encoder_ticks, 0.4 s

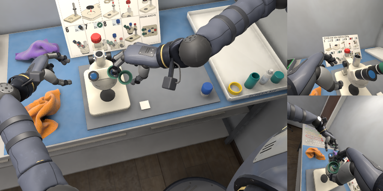R joints 75 27 -95 118 18 -61 83, 498 61 1100, 25 26 -93, 83 43 34, 35, tips 15 21 124, 24 71 126, 6 71 125, -10 42 56, -22 42 51. L joints 45 27 -29 56 95 -59 -26, 669 172 1035, -10 -65 -75, -89 40 -24, 56, tips 15 -11 124, 24 -82 126, 6 -83 126, -10 -40 66, -21 -39 60. Torso joints 853. Base. Camera 158 287 1671, 39 -34 -86, -63 -78 2
2902,2355,965,3388,2251,1352,2992,35,15,21,124,24,71,126,6,71,125,-10,42,56,-22,42,51,2557,2359,1722,2685,3130,1375,1756,56,15,-11,124,24,-82,126,6,-83,126,-10,-40,66,-21,-39,60,853,0,0,2048

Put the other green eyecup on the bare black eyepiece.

2901,2209,964,3205,2203,1354,2986,19,16,38,121,23,61,124,6,64,123,-10,42,56,-21,42,51,2556,2359,1722,2687,3130,1376,1756,57,15,-11,124,24,-83,126,7,-83,125,-10,-40,66,-21,-39,59,853,0,0,2048
